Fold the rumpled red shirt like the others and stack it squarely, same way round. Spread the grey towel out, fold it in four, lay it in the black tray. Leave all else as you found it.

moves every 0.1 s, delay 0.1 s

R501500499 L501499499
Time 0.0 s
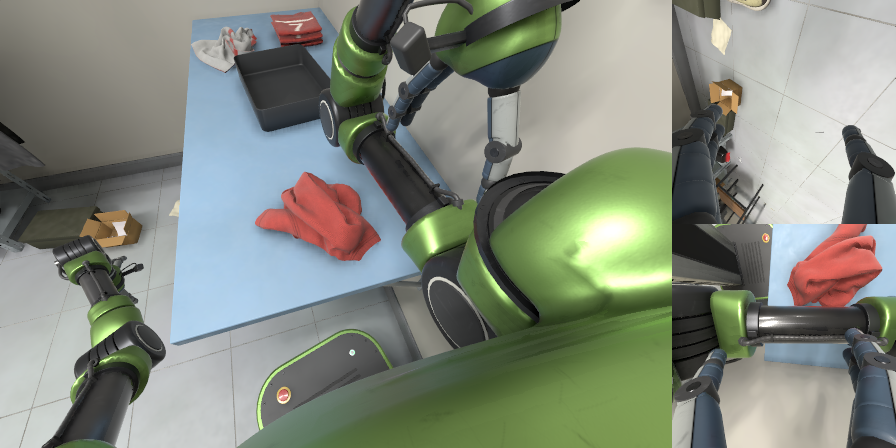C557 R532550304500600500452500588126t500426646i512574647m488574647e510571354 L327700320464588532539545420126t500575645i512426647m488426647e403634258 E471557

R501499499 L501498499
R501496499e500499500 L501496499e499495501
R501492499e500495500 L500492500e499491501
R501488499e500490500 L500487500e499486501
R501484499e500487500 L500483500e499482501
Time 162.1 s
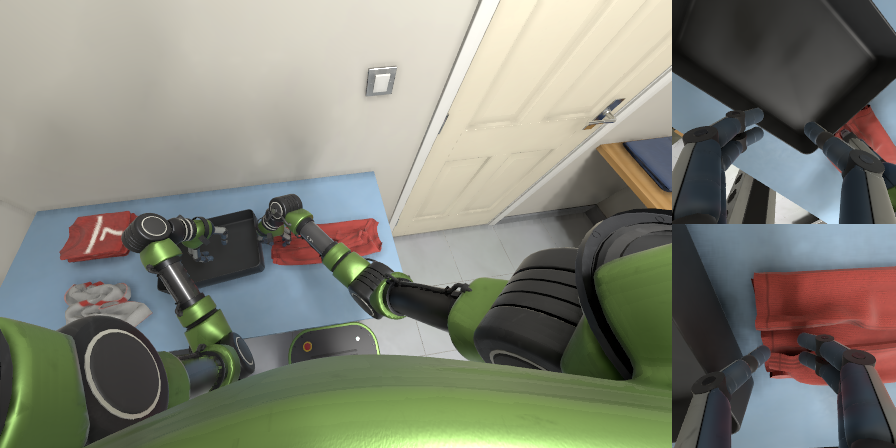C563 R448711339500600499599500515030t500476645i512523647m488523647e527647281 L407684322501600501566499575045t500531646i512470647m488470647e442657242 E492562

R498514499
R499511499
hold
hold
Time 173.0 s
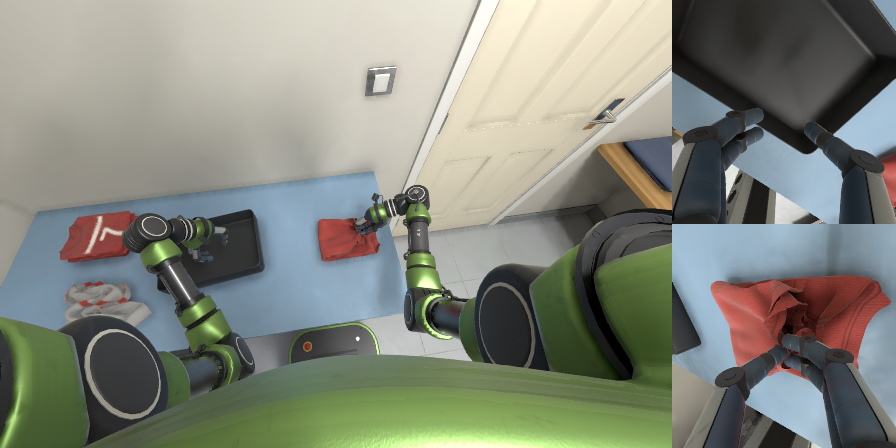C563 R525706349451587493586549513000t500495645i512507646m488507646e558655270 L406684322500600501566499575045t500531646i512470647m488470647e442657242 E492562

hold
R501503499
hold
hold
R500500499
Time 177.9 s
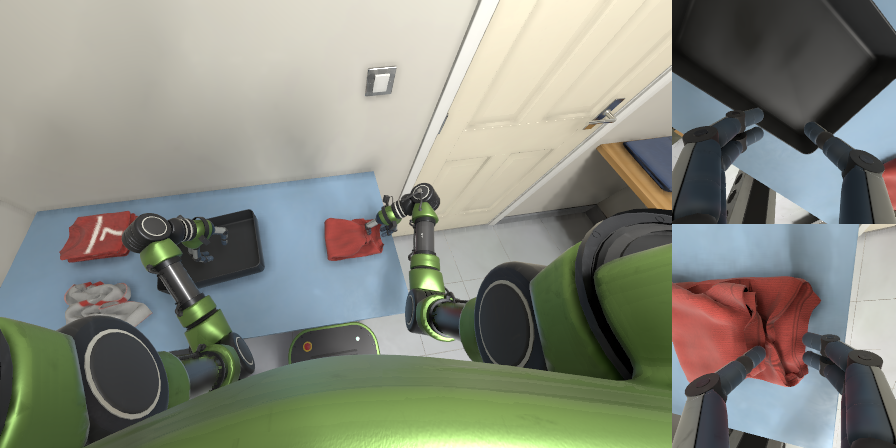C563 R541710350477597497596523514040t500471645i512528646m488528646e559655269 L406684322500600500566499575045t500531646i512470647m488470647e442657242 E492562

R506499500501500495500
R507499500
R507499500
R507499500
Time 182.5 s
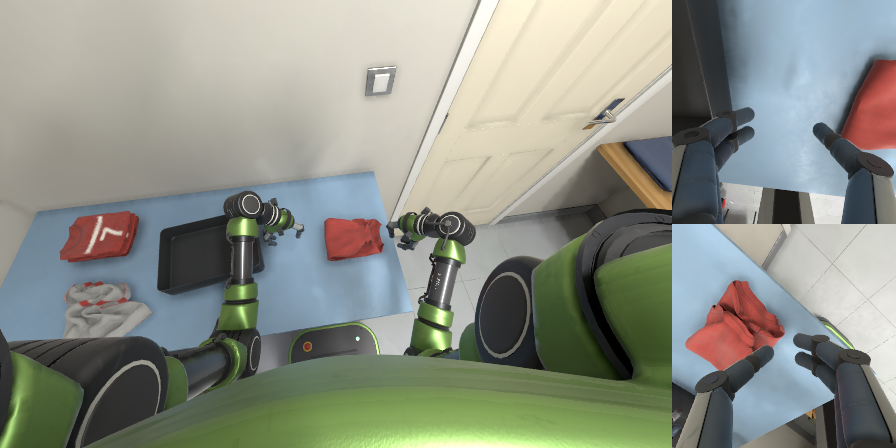C563 R553690334482597513579522442020t500481645i512518646m488518646e551656236 L460692335500600500597500523064t500541646i512460646m488460647e446656247 E492562

R473502515510500514500t500504500m500496500
R473503515510500514500t500504500i500495500m500496500
R473503515511500514500t500504500i500495500m500496500
R474504514511501514500t500504500i500495500m500496500
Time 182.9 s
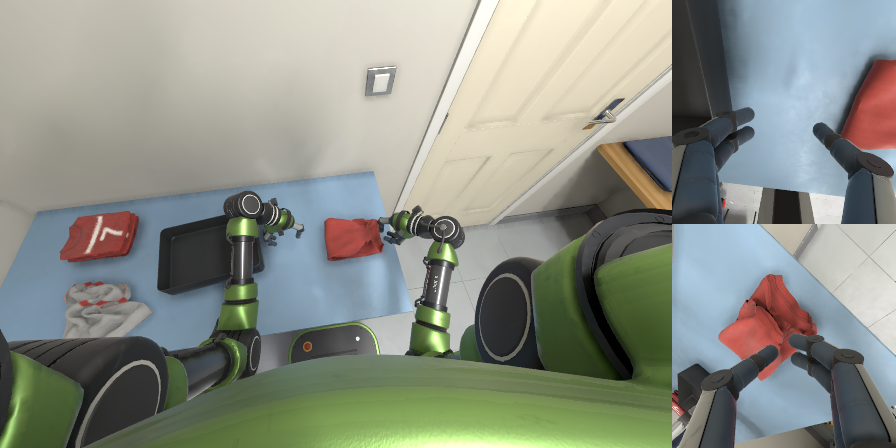C563 R542691340466591525573542446009t500486645i512512646m488513646e551655234 L460692335500600500597500523064t500541646i512460646m488460647e446656247 E492562

R475504513511501514500t500504500i500495500m500496500
R475505513510501514500t500504500i500495500m500496500
R475506513510500513500t500504500i500495500m500496500
R474508513509500511500t500504500i500497500m500496500
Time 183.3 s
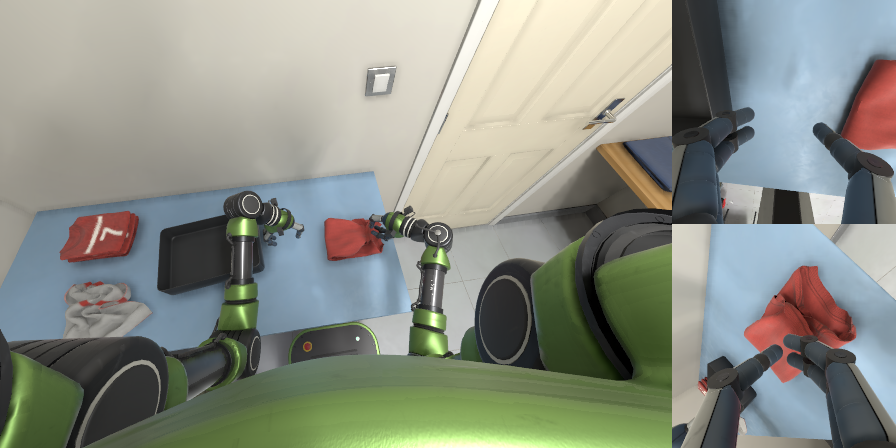C563 R535692345455582534566557451001t500491645i512507647m488509646e551655233 L460692335500600500597500523064t500541646i512460646m488460647e446656247 E492562

R475515512506500508500t500502499i500498499m500498499
R476522511t500511495i500491496m500491496
R480526509t500520488i500483491m500484492
R483525507t500522487i500481490m500483491
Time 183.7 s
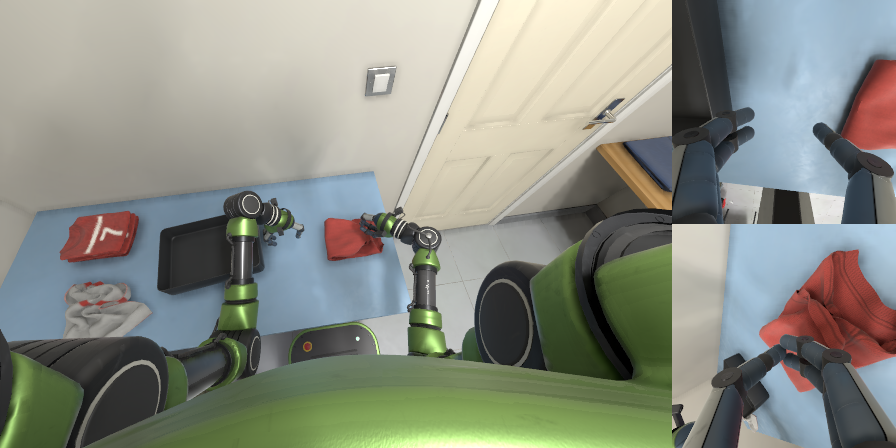C563 R526696349446575540560567456000t500495644i512504646m488505645e553656235 L460692335500600500597500523064t500541646i512460646m488460647e446656247 E492562

R488521504t500514493i500487494m500489495
R491515503t500506497i500493497m500495498 L500499499
R495509501t500499500i500498499m500500501
R498504500t500497501i500501500m500502501
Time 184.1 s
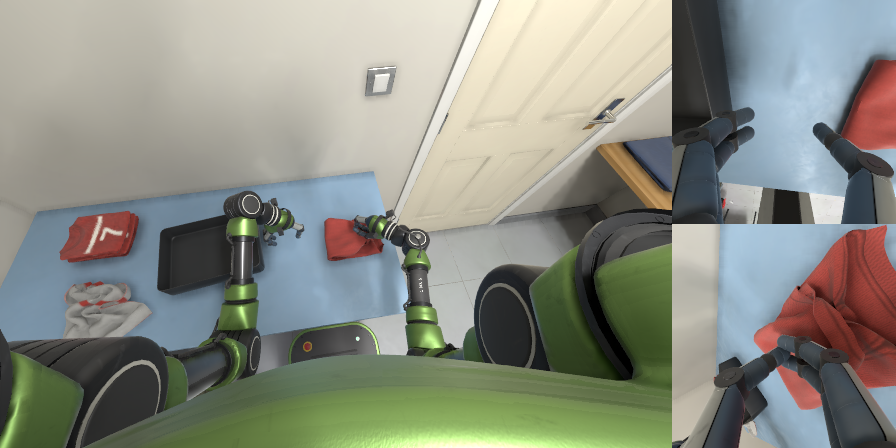C563 R521704351446574540560567456000t500497643i512502646m488503645e554656237 L460692335500600500597500523064t500541646i512460646m488460647e446656247 E492562

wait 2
Rm500501500
hold
R500501499
R500504499
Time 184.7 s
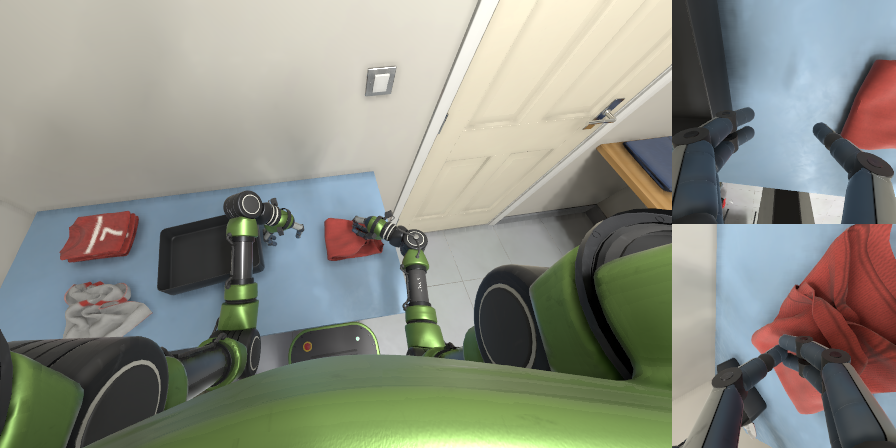C563 R521705352446574540560567456000t500495644i512503646m488505646e554656237 L460692335500600500597500523064t500541646i512460646m488460647e446656247 E492562

R500506499
R500508499m500499500
R500508499
R500509499t500510495i500491496m500492496
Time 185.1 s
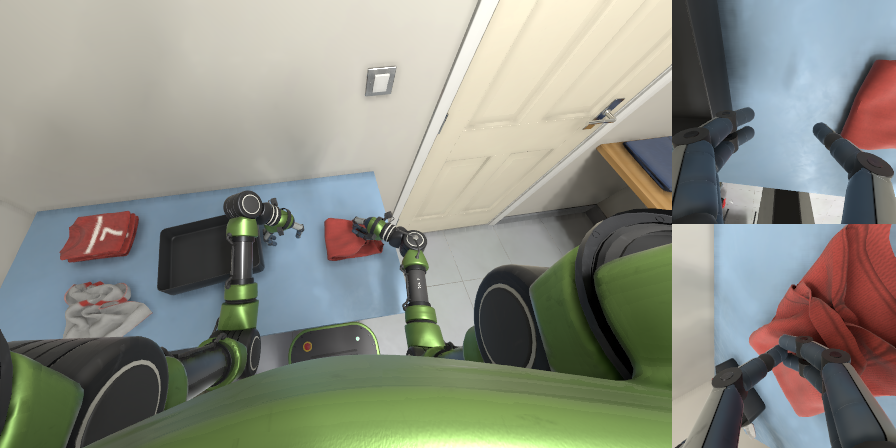C563 R521707352446574540560567456000t500495644i512503646m488504646e555656238 L460692335500600500597500523064t500541646i512460646m488460647e446656247 E492562

R500509500t500519488i500483491m500484492
R500509500t500524484i500479488m500480489
R500509499
R500508499t500521487m500483490
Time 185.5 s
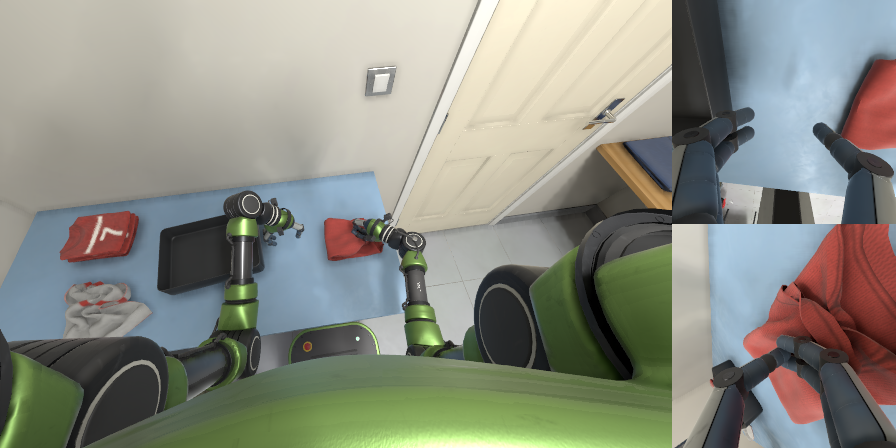C563 R521710352446574540559567456000t500500641i512499644m488501644e555656239 L460692335500600500597500523064t500541646i512460646m488460647e446656247 E492562

R500508499
R500508499
R500509499
R500509499
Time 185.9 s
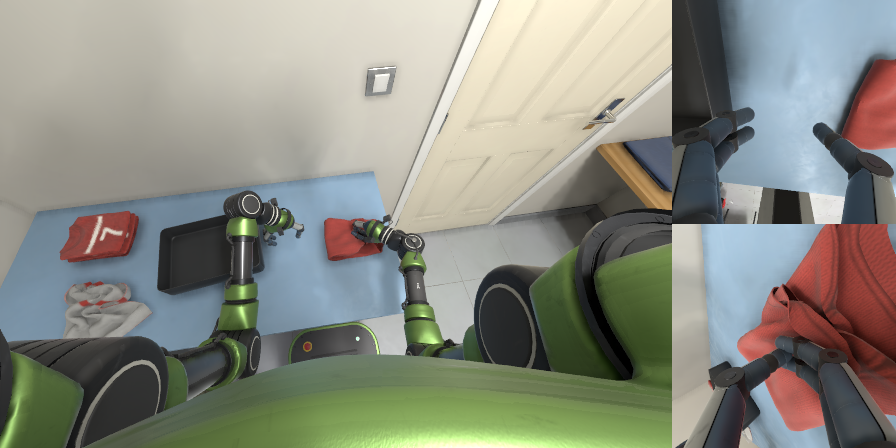C563 R521712352446574540560567456000t500500641i512499644m488500644e555656240 L460692335500600500597500523064t500541646i512460646m488460647e446656247 E492562

R500509499
R500509499
R500510499
R500510499
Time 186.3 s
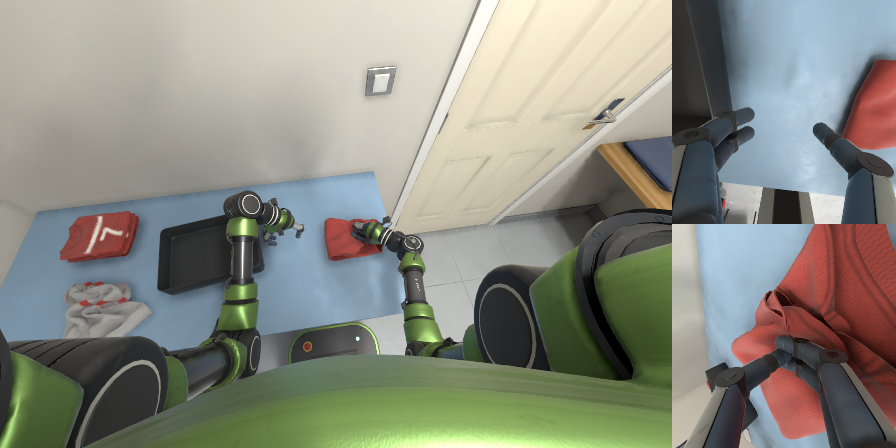C563 R521715352446574540559567456000t500500641i512499644m488500644e555657241 L460692335500600500597500523064t500541646i512460646m488460647e446656247 E492562

hold
R499507499
Rm500488493
R499507500
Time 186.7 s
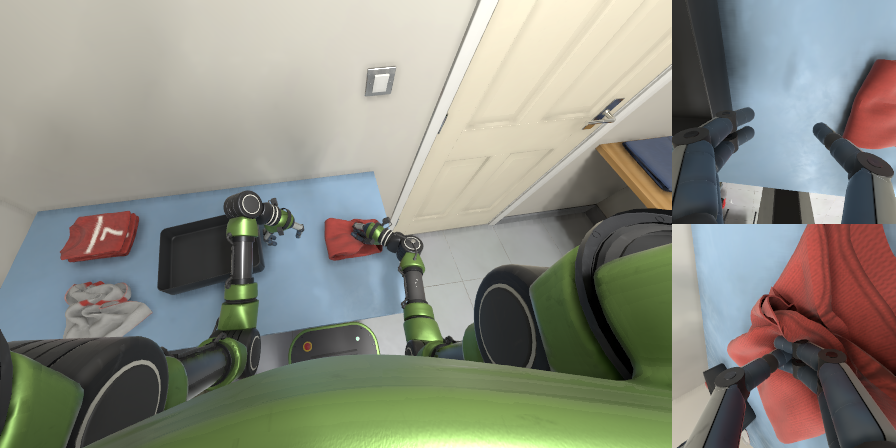C562 R521716352446574540560567456000t500500641i512498644m488496642e555657242 L460692336500600500597500523064t500541646i512460646m488460647e446656248 E492562

R499507500
R499507499
R499507499
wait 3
R498502500
R498496500
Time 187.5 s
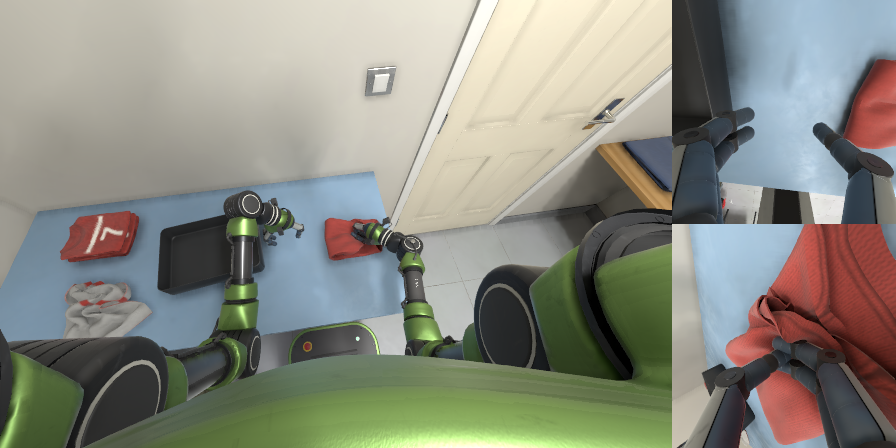C562 R521717352446574540560567456000t500501641i512497643m488494641e555657242 L460692336500600500597500523064t500541646i512460646m488460647e446656248 E492562

R498488500
R498480499
R498470499
R499462498501500500500
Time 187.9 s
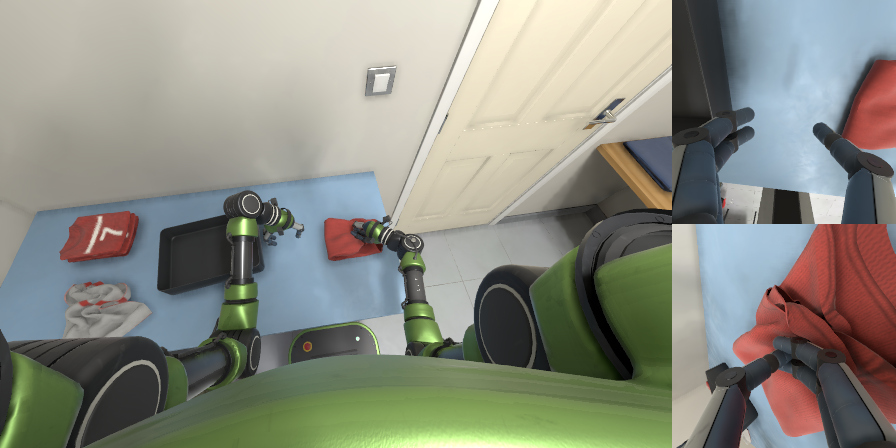C563 R521712352446574540560567456000t500501641i512497643m488496642e555656239 L460692335500600500597500523064t500541646i512460646m488460647e446656247 E492562

R504459495498500496500
R509461492495500493500
R518467487493500491500
R525473483493500490500
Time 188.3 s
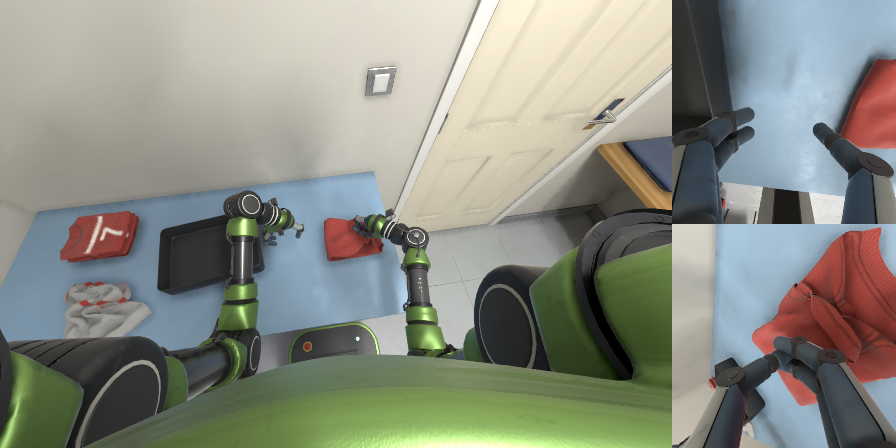C563 R523699350451579537564561453000t500501641i512497643m488496642e554656236 L460692335500600500597500523064t500541646i512460646m488460647e446656247 E492562

R530480480493500491500
R533484478493500491500
R534489476494500492500t500517489i500486492m500490494
R535491477495500493500t500511493i500491495m500495497
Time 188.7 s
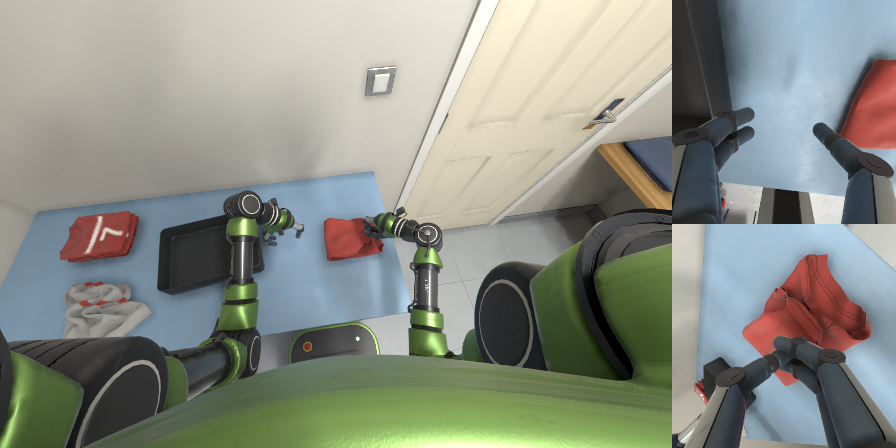C563 R533694343459586531569551449000t500501641i512497644m488496642e552655232 L460692335500600500597500523064t500541646i512460646m488460647e446656247 E492562

R532494478495500494500t500505497i500496498m500500499
R528496481496500495500t500499500i500501500m500504502
R521497485497500496500t500494503i500504502m500508504
R516499489498500497500i500504502
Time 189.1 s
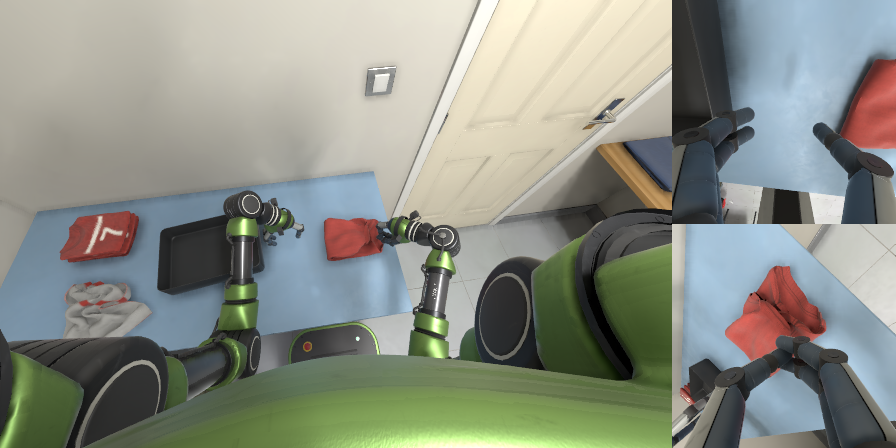C563 R543692337464589527572545447000t500500641i512501645m488499643e549655231 L460692335500600500597500523064t500541646i512460646m488460647e446656247 E492562

R510499493t500494502m500507503
R505499496499500499500i500503501
Rt500494502m500507503
Rt500493502m500508503
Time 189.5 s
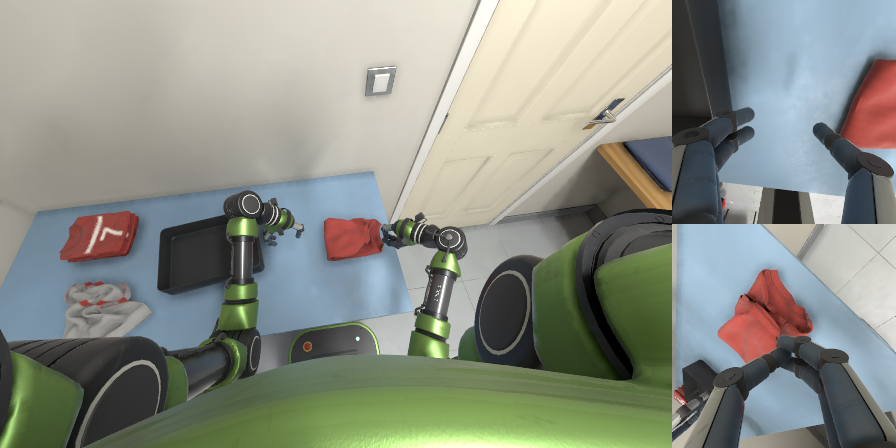C563 R546692335466590526573543446000t500499641i512501645m488499644e548654230 L460692335500600500597500523064t500541646i512460646m488460647e446656247 E492562

Ri500504502
Rt500493502m500509503
R501500499t500490502i500507502m500512503 L502500500t500495500i500505500m500505500
R502499497500500499500t500480504i500518503m500522505 L506500501
R504499495499500498500t500469504i500525503m500533505 L513500502500501500500t500495500i500505500m500505500
R506498493498500497500t500472503i500527501m500529503 L519500504500502500500t500495500i500505500m500505500
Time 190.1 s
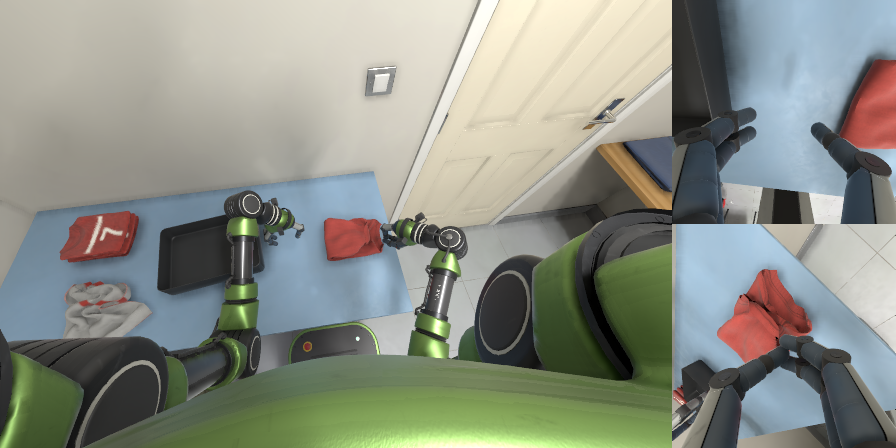C563 R546692335466591526573542446009t500486643i512512648m488512647e548654230 L461692336500600500597500523057t500537646i512464647m488463647e446656248 E492562

R509497490497500497500i500518499 L526500505500503500500t500496499i500503500m500503500
R513495487497500496500t500494500i500509499m500507499 L532501508500503500500t500486497i500510498m500510498
R516494483497500495500t500499500m500501499 L537503509501504500500t500496499i500503499m500503499
R518493481496500495500t500501500m500499499 L540504509501504500500t500503501i500499501m500500501
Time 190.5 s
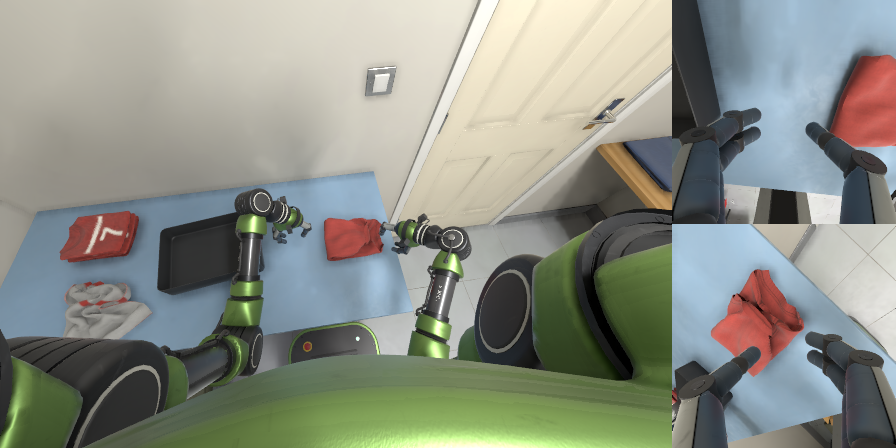C563 R549691332470592523574538445051t500465645i512533648m488534648e546654230 L469693338499600499598501520040t500528644i512471646m488471646e448656251 E492562

R520492478496500494500i500499499 L541506509501505499500m500497501
R522491476495500494500t500501500 L540508509500505499500i500498501
R524490473495500493500t500501500m500499499 L538511510500505499500
R525490472494500493500m500499500 L536515509500504499500
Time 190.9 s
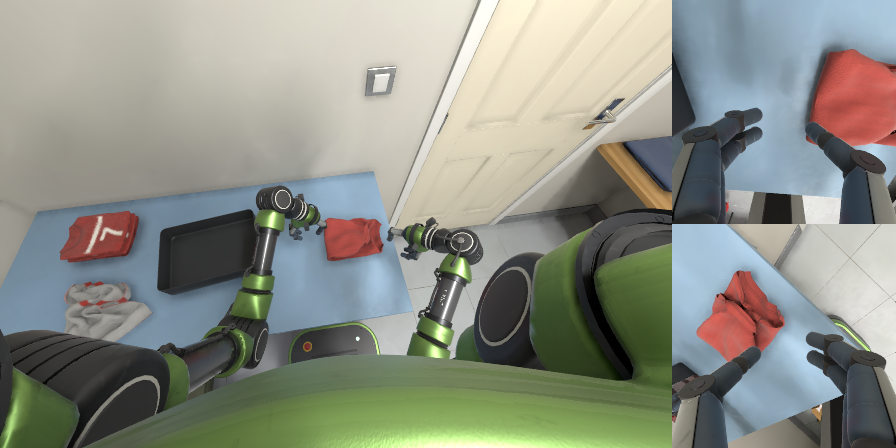C563 R555689326475595520576532444049t500466645i512532647m488533647e544654229 L481694341499600500599501516047t500533646i512468647m488469647e449655254 E492562

R524490472494500493500t500501500m500499500 L531518508501503500500
R521490475494500493500t500502501i500499500m500499500 L524521505
R517492480495500494500 L516520503
R513493485496500495500t500501500 L511517502
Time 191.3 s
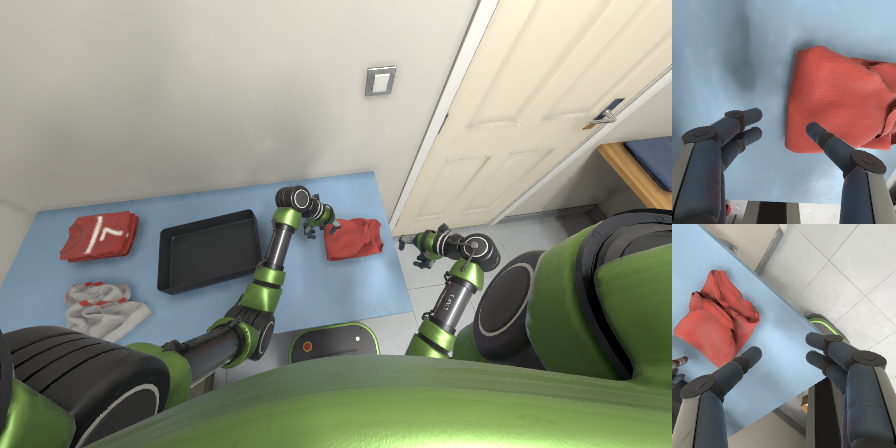C563 R564686316483598513578522442047t500467645i512531647m488532647e540653229 L492701344499600500599501512048t500533646i512468647m488468647e453654259 E492562

R509496489 L506512501
L503507500
hold
hold
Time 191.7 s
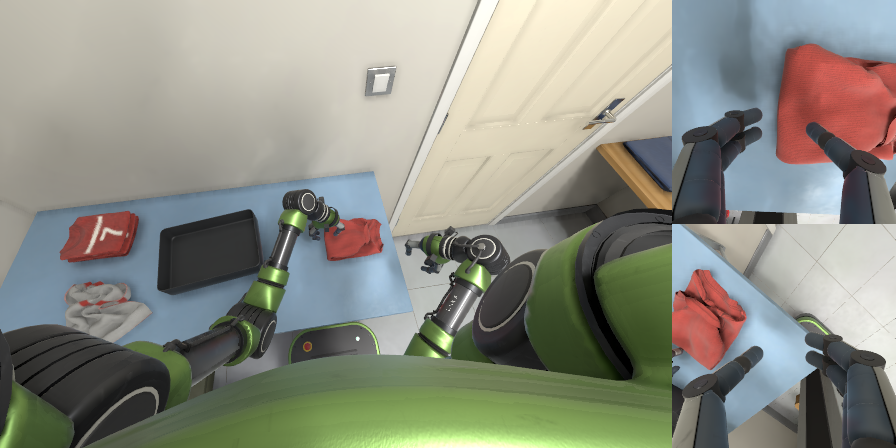C563 R567685313486598510579517441046t500468645i512531647m488531647e539653229 L494705345499600500599501512048t500533646i512468647m488468647e453654259 E492562

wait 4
L499499499
hold
hold
L499503499
L499507499
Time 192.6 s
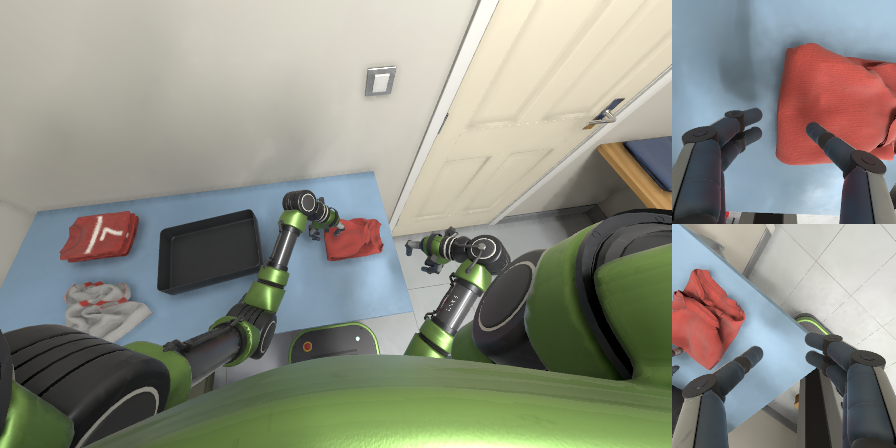C563 R567685313486599510579517441046t500468645i512531647m488531647e539653229 L494705344499600500599500512048t500533646i512468647m488468647e453654259 E492562

L500513499500500499500
L500518499
L500521499
L500521499500501500500
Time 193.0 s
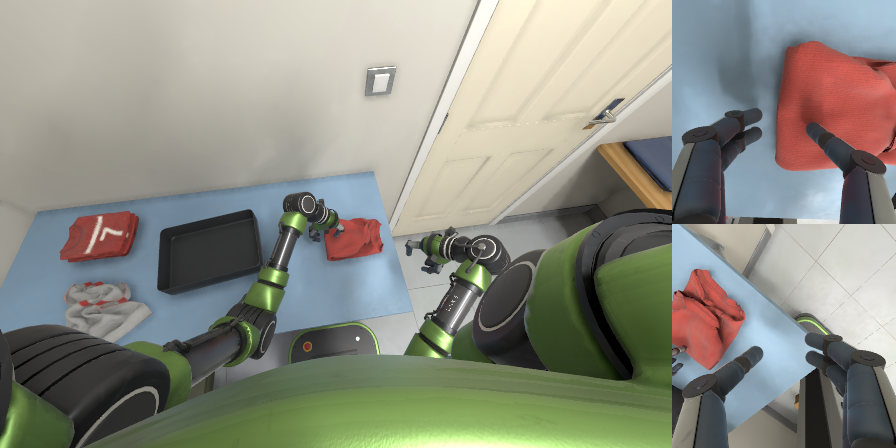C563 R567685313486599510579517441046t500468645i512531647m488531647e539653229 L494709344500600500599500512048t500533646i512468647m488468647e453654259 E492562

L500518499
L501514500
hold
L500504499
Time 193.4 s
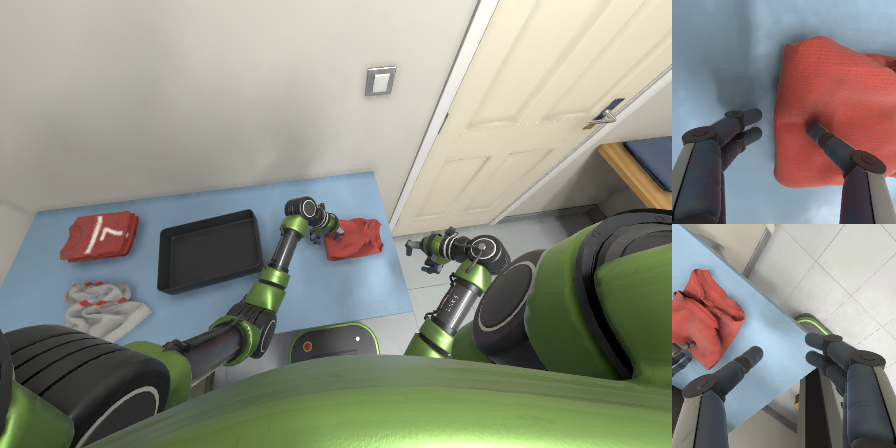C563 R567685313486599510579517441046t500468645i512531647m488531647e539653229 L494715344500600500599500511048t500533646i512468647m488468647e453654260 E492562

hold
hold
hold
hold
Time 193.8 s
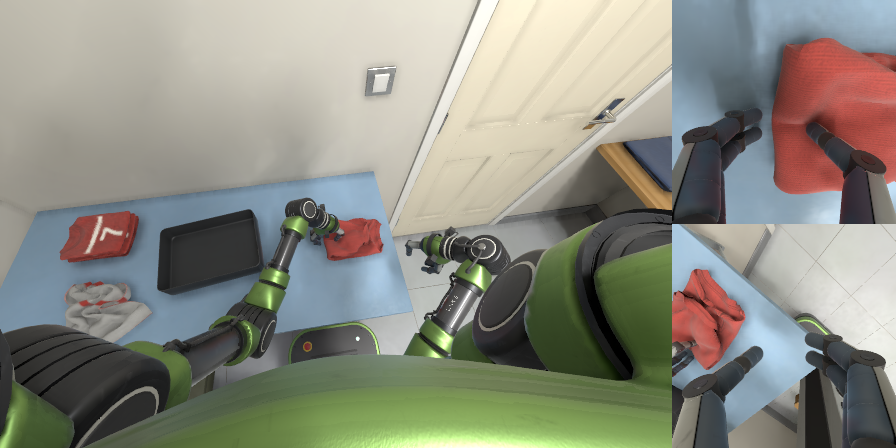C563 R567685313486599510579517441046t500468645i512531647m488531647e539653229 L494716344500600500599500511048t500533646i512468647m488468647e453654260 E492562

L500500499
L500501499
L500502499
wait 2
L500501500
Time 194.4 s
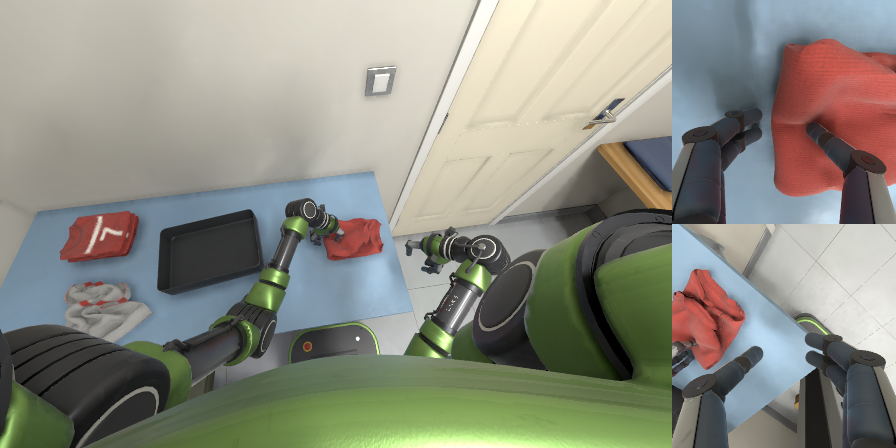C563 R567685313486599510579517441046t500468645i512531647m488531647e539653229 L494717344500600500599500511048t500533646i512468647m488468647e453654260 E492562

hold
L500501499
L499501499
Lt500500499
L499502499
hold
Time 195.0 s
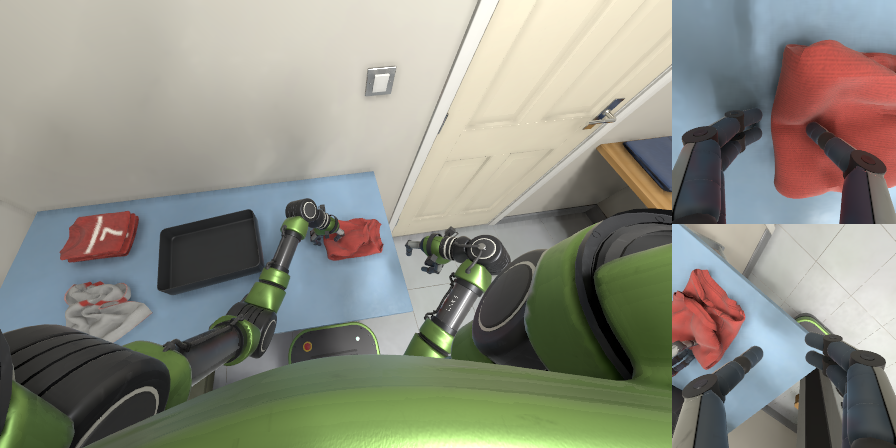C563 R567685313486599510579517441046t500468645i512531647m488531647e539653229 L494717345500600500599500511048t500533645i512468647m488468647e453654260 E492562

L500501499
Lt500500501
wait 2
Lt500498501i500503500m500502500
Lt500495500i500506500m500505500
Lt500495500
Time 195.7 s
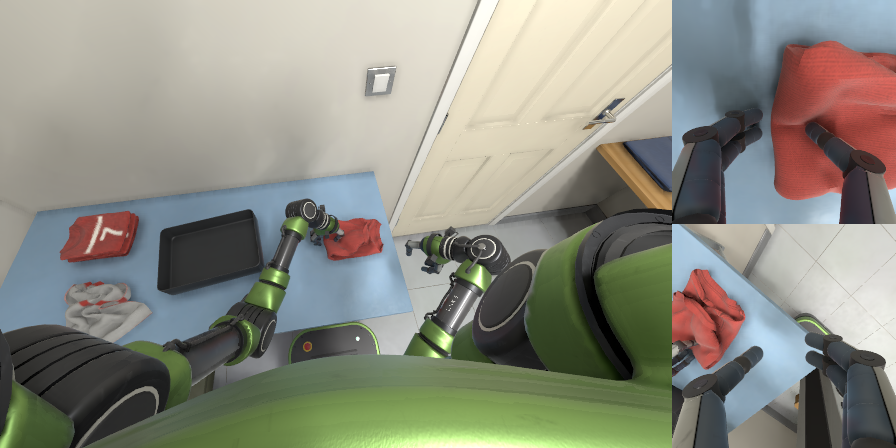C563 R567685313486599510579517441046t500468645i512531647m488531647e539653229 L494717345500600500599500511044t500531646i512471647m488470647e453654260 E492562

Lt500495500i500506500m500505500
Lt500495500i500506500m500505500
Lt500495500i500506500m500505500
Lt500495500i500506500m500505500
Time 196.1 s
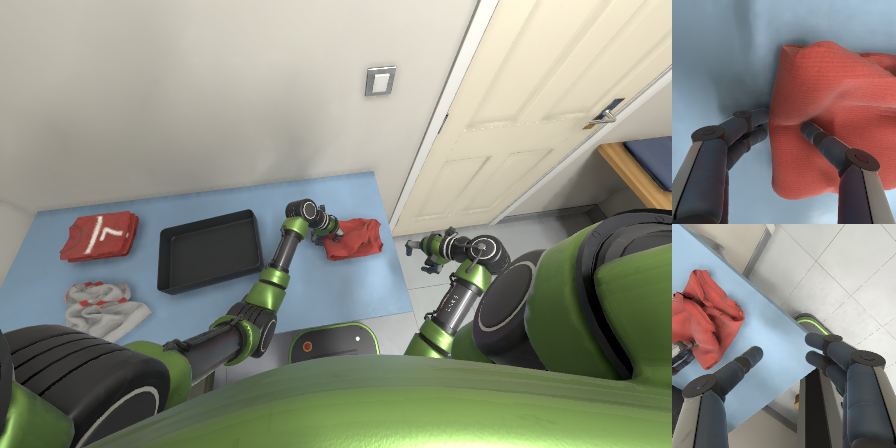C563 R567685313486599510579517441046t500468645i512531647m488531647e539653229 L494717345500600500599500511033t500526646i512477647m488475646e453654260 E492562

Lt500495500i500506500m500505500
L500501499t500495500i500506500m500505500
L500502499t500495500i500506500m500505500
Lt500495500i500506500m500505500
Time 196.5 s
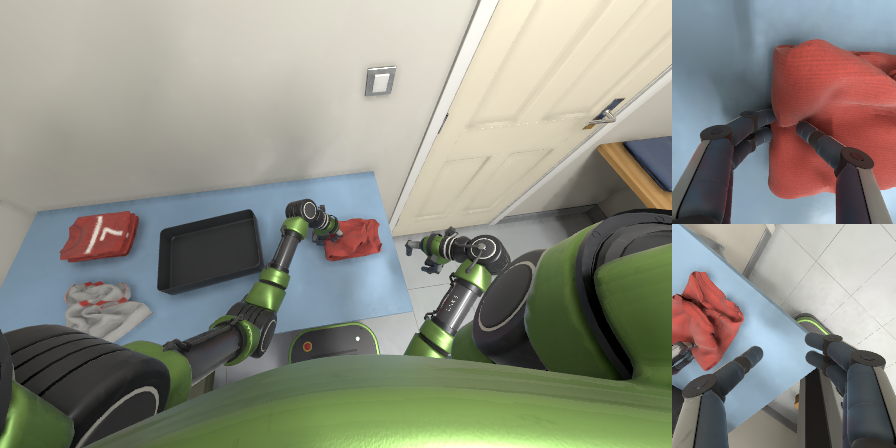C563 R567685313486599510579517441046t500468645i512531647m488531647e539653229 L494718345500600500599500511021t500521646i512484647m488481647e453654260 E492562

L499502499t500494500i500506499m500505500
Lt500494500i500507499m500505500
Lt500494500i500506500m500505500
Lt500500499i500506500m500505500
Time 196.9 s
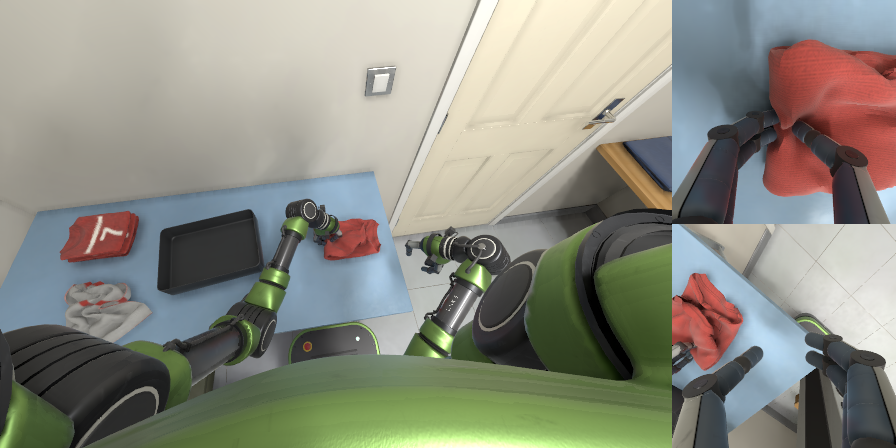C563 R567685313486599510579517441046t500468645i512531647m488531647e539653229 L494718345501600500599499511011t500517646i512489647m488487647e453654260 E492562

L499503499i500507499m500506499
Li500508499m500506500
Li500507499m500506500
Lt500501501i500507499m500506500
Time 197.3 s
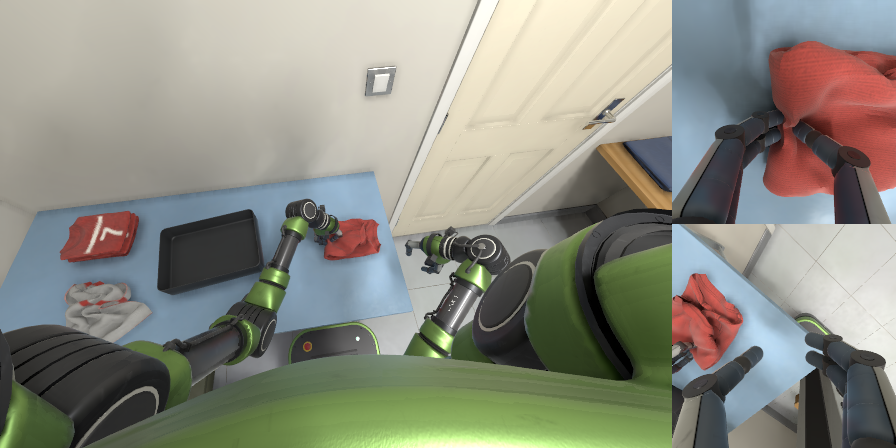C563 R567685313486599510579517441046t500468645i512531647m488531647e540653229 L494718345500600500599500511009t500518645i512494648m488491647e453654260 E492562

Lt500501500i500504499m500507499
Li500502499m500507499
L500502498t500491497i500510496m500508496
Lt500479491i500518490m500515491
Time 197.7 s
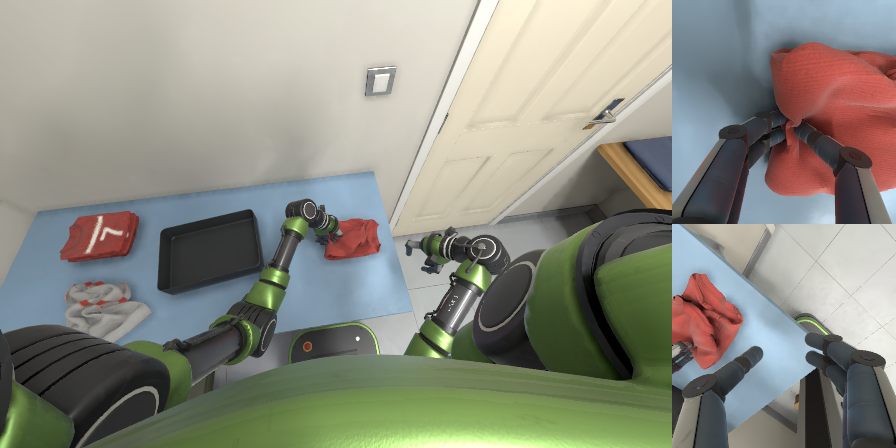C563 R567685313486599510579517441046t500468645i512531647m488531647e540653229 L494718345500600500599500511006t500519645i512496647m488496647e453654260 E492562

Lt500470485i500525485m500522486
hold
L500501499i500522487m500519489
L500502499t500475487
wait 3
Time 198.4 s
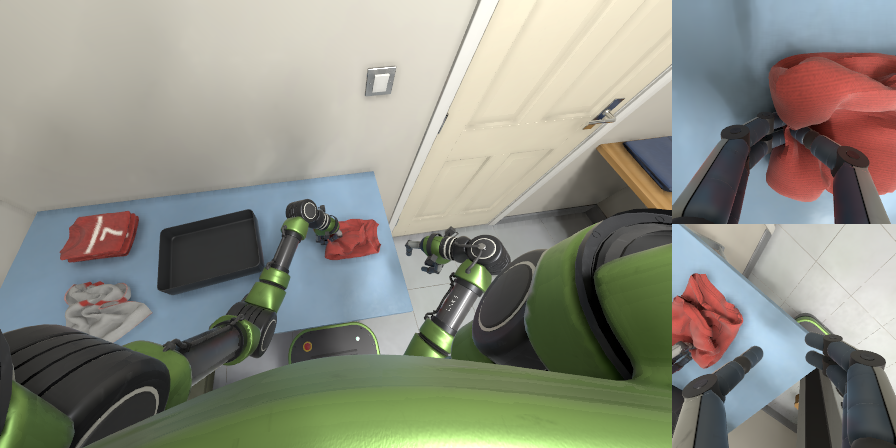C563 R567685313486599510579517441046t500468645i512531647m488531647e539653229 L494718345500600500599500511000t500515643i512499646m488499645e453654260 E492562

L500503499
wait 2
L500499499
L501494499
L503487500
L505480501
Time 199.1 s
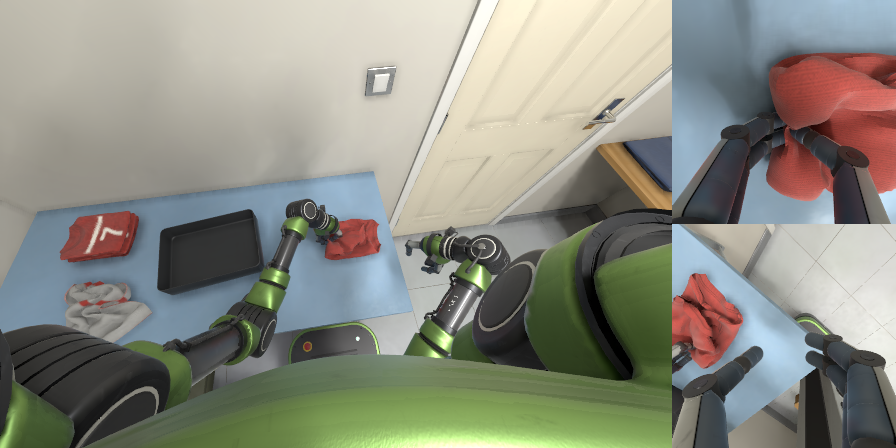C563 R567685313486599510579517441046t500468645i512531647m488531647e540653229 L495717345500600500599500511000t500514643i512499646m488499645e453654260 E492562

L507472502500499500500
L509468502
L509464502
L510463503
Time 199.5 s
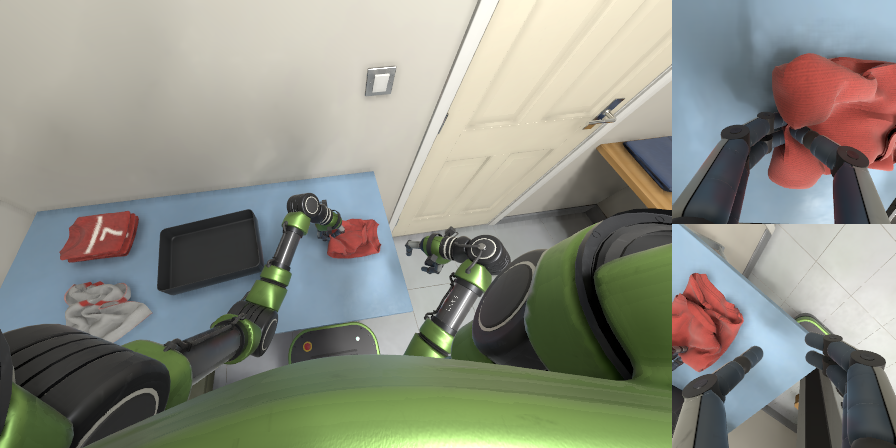C563 R567685313486599510579517441046t500468645i512531647m488531647e539653229 L497708346500600500599500512000t500514643i512499646m488499645e454653261 E492562

L510463505
L510464506
L510464508
L509464509
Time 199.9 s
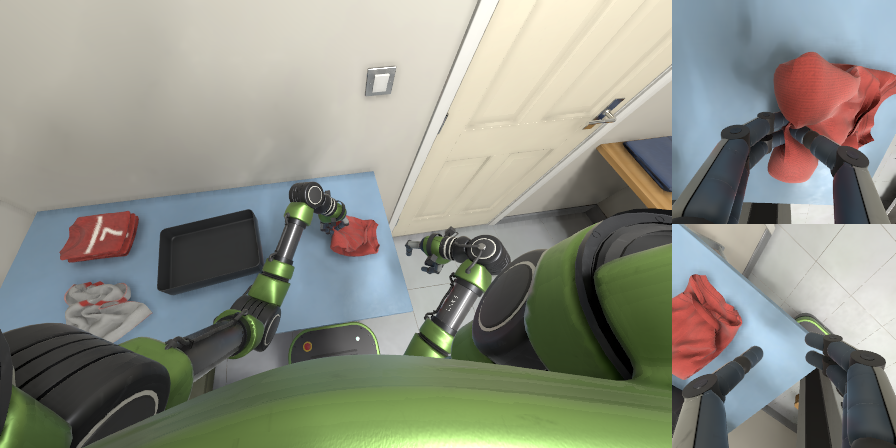C563 R567685313486599510579517441046t500468645i512531647m488531647e539653229 L500696348500600500599500512000t500514643i512499646m488499645e456652264 E492562

L507464510
L505464511
L502464511499500501500
R499499499 L499464511499500503500
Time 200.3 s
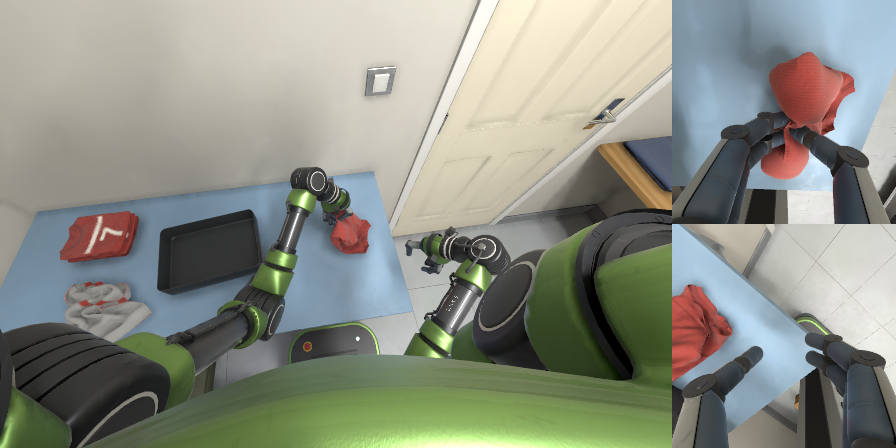C563 R567685313486599510579517441046t500468645i512531647m488531647e539653229 L502685351500600500599500512000t500514643i512499646m488499645e458650270 E492562

L495464513499500504500
L494465514499500505500
L493469514499500505500
L493474512499500504500
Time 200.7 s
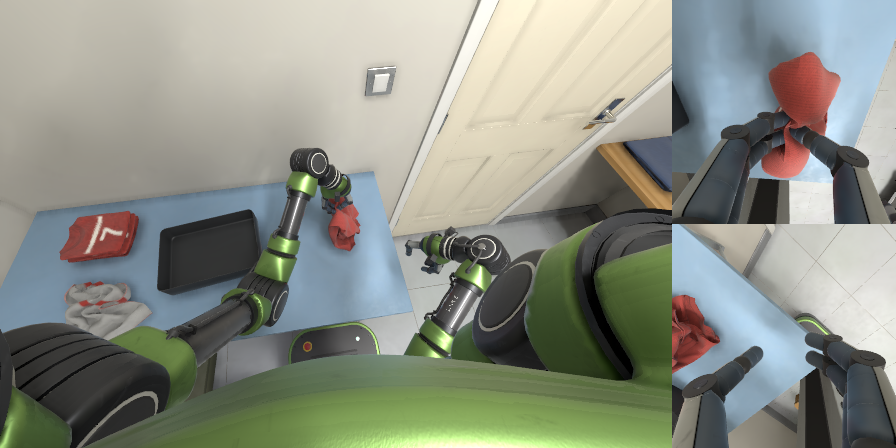C563 R567685313486599510579517441046t500468645i512531647m488531647e539653229 L501675355496600499599504512000t500514643i512499646m488499645e460647275 E492562

L493480509500500504500
L495485507
L497491503
L498495501
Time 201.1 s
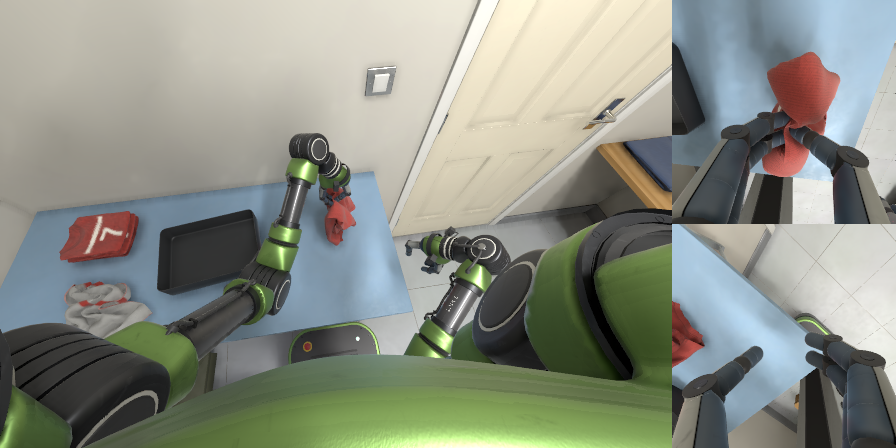C563 R567685313486599510579517441046t500468645i512531647m488531647e539653229 L499668358492600498599508512000t500514643i512499646m488499645e461644281 E492562

hold
hold
hold
L500499499
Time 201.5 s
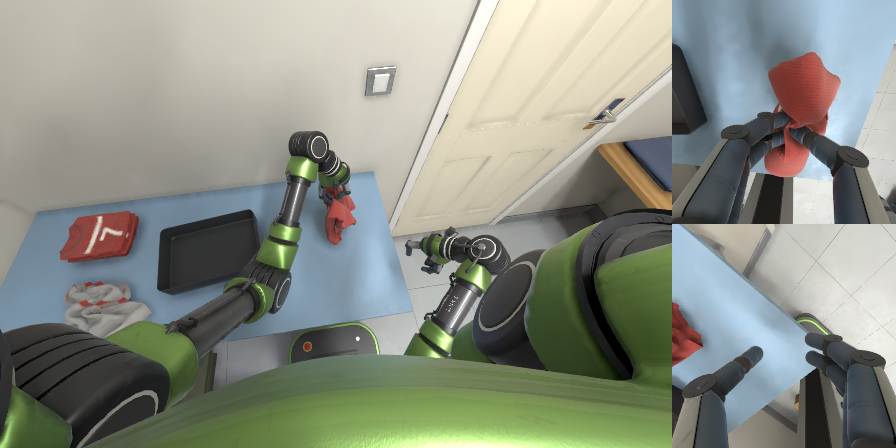C563 R567685313486599510579517441046t500468645i512531647m488531647e539653229 L499668359492600498599509511000t500514643i512499646m488499645e461644282 E492562

R500496499e501496501 L500495499e500496501
R500488499e501489501 L500488499e500488501
R500478499e501480501 L500478499e500479501
R500470499e501474501 L499470499e500473502
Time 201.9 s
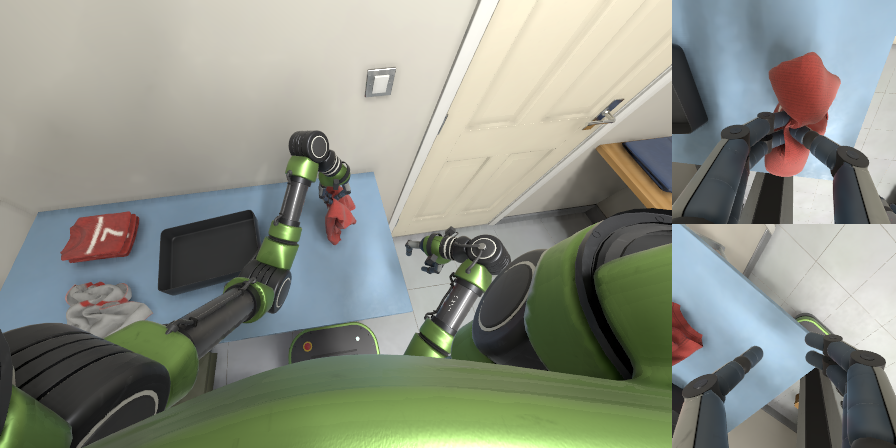C563 R567684313486599510579517441046t500468645i512531647m488531647e539653229 L499668359492600498599509512000t500514643i512499646m488499645e461643282 E492562

R499466499e502472501 L499465498e501470502
R499467499e501472501 L499466498e500470502
R499471499e501472500 L499470499e500471501
R500479499e500473499 L500479499e500474499
